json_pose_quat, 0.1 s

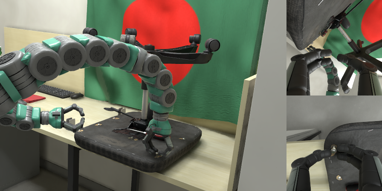R 658 -586 75, 0 0 -100, 20 98 0, 12, tips 0 -15 129, 12 14 131, -12 13 131. L 681 -235 152, 58 -82 1, 58 42 70, 11, tips 0 15 130, 12 -13 131, -12 -14 131. Camera -406 -931 591, 90 36 -25, 39 -92 7
{"right": {"position": [0.658, -0.586, 0.075], "rotation": [0.001, 0.099, 0.995, -0.002], "gripper": 0.012, "thumb": [0.000, -0.015, 0.129], "index": [0.012, 0.014, 0.131], "middle": [-0.012, 0.013, 0.131]}, "left": {"position": [0.681, -0.235, 0.152], "rotation": [0.706, 0.536, 0.458, -0.064], "gripper": 0.011, "thumb": [0.000, 0.015, 0.130], "index": [0.012, -0.013, 0.131], "middle": [-0.012, -0.014, 0.131]}}

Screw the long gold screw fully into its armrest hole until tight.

{"right": {"position": [0.657, -0.583, 0.075], "rotation": [0.001, -0.177, 0.984, -0.002], "gripper": 0.005, "thumb": [0.000, -0.014, 0.129], "index": [0.012, 0.009, 0.131], "middle": [-0.012, 0.008, 0.131]}, "left": {"index": [0.012, -0.014, 0.131]}}
